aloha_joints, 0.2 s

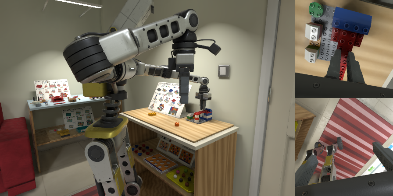R joints 103 75 -78 116 -76 110 -136, 349 -330 351, 0 0 -100, 0 -100 0, 110. L joints 80 48 -97 43 96 -76 39, 537 478 114, 0 0 -100, 70 -71 0, 13. Torso joints 477. Base. Camera 323 -863 442, -15 97 -18, 99 15 -2
[1.399, 0.838, -1.688, 0.743, 1.677, -1.321, 0.679, 0.12, 1.791, 1.308, -1.359, 2.031, -1.320, 1.920, -2.367, 1.00, 0.477, 0.000, 0.000, 0.000]

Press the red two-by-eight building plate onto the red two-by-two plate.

[1.380, 0.724, -1.665, 0.492, 1.698, -1.341, 0.540, 0.12, 1.790, 1.308, -1.360, 2.031, -1.321, 1.919, -2.368, 1.00, 0.477, 0.000, 0.000, 0.000]
